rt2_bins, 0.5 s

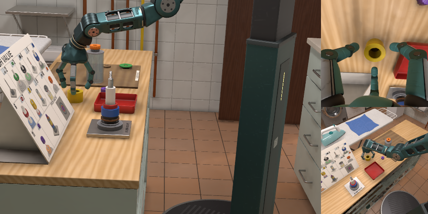R 496 296 54, 0 0 -100, -100 -1 0, 78, tips 0 -47 152, 41 24 152, -41 24 153. Base. Camera -610 1795 618, 43 -84 -32, -88 -46 4

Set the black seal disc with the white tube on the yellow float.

0 70 147 149 151 115 163 119 128 128 128 128 128 128 128 128 128 128 128 128
